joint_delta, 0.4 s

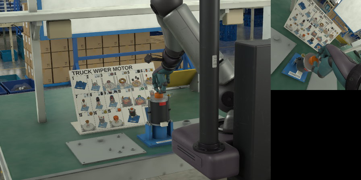R joints -49 35 -63 111 78 30 -62, 561 13 196, 1 0 -100, 100 0 1, 5, tips 18 33 106, 18 62 108, 6 43 74, -10 40 65, -22 39 59. Torso joints 695. Base. Camera -1074 771 662, 90 -36 -24, -38 -93 -3

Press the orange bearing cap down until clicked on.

R426578359490544613513521t498485501i498515500m500500500r500500500l501500500 B500500500
